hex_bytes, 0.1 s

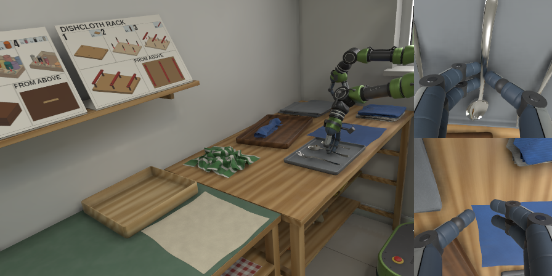R 676 506 1765, 2 100 -1, 70 -2 -71, 20, tips 0 -19 146, 12 18 146, -12 18 146. L 471 611 1320, -10 99 10, -69 0 -72, 4, tips 0 11 145, 12 -11 146, -12 -10 147. Base. Camera 635, -4 35 94, 99 12 0

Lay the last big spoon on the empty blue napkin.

800800800800800800D698008008008008008008008008008028077E8800800800FFF800800800800800800800800800800800800
